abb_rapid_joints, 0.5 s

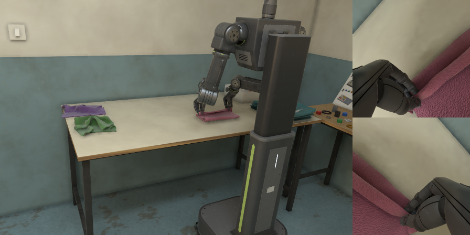R joints 2 13 -31 98 1 -75 33, 408 -106 41, -27 0 -96, 96 1 -27, 2, tips 12 29 106, 16 43 106, 4 44 105, -11 39 103, -23 40 92. L joints 2 12 -31 98 0 -75 33, 401 99 39, -28 0 -96, -96 0 28, 1, tips 11 -30 105, 17 -44 104, 3 -45 105, -11 -40 102, -24 -41 92. Torso joints 872. Base. Camera -1080 1047 658, 83 -43 -36, -44 -90 6
T_ROB_R: MoveAbsJ [2.5,13.3,-30.7,97.6,1.4,-74.5,32.6], vmax, fine, tool0;
T_ROB_R: g_MoveTo 2.0;
T_ROB_R: Set_thumb [12.3,28.8,105.5];
T_ROB_R: Set_index [16.4,43.3,105.6];
T_ROB_R: Set_middle [4.0,43.6,104.9];
T_ROB_R: Set_ring [-11.0,38.6,102.5];
T_ROB_R: Set_little [-22.7,40.0,91.9];
T_ROB_L: MoveAbsJ [1.7,12.5,-31.1,97.9,0.1,-75.1,33.3], vmax, fine, tool0;
T_ROB_L: g_MoveTo 1.1;
T_ROB_L: Set_thumb [11.5,-30.4,104.8];
T_ROB_L: Set_index [17.5,-43.8,104.5];
T_ROB_L: Set_middle [2.5,-44.5,104.7];
T_ROB_L: Set_ring [-11.0,-39.7,101.8];
T_ROB_L: Set_little [-23.6,-41.2,92.0];
Set_torso [872.4];
Set_base [0.0,0.0,0.0];

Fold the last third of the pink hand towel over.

T_ROB_R: MoveAbsJ [2.7,13.2,-30.9,97.0,1.2,-74.5,32.7], vmax, fine, tool0;
T_ROB_R: g_MoveTo 0.0;
T_ROB_R: Set_thumb [15.4,54.2,94.5];
T_ROB_R: Set_index [16.6,31.7,100.0];
T_ROB_R: Set_middle [4.1,37.7,102.2];
T_ROB_R: Set_ring [-10.9,39.1,102.4];
T_ROB_L: MoveAbsJ [1.9,12.7,-31.3,97.5,0.3,-74.7,33.5], vmax, fine, tool0;
T_ROB_L: g_MoveTo 0.0;
T_ROB_L: Set_thumb [15.0,-53.4,94.9];
T_ROB_L: Set_index [16.8,-35.2,100.9];
T_ROB_L: Set_middle [3.3,-38.5,102.1];
T_ROB_L: Set_ring [-11.0,-39.5,101.7];
T_ROB_L: Set_little [-23.5,-41.2,92.0];
Set_base [0.0,0.2,0.0];
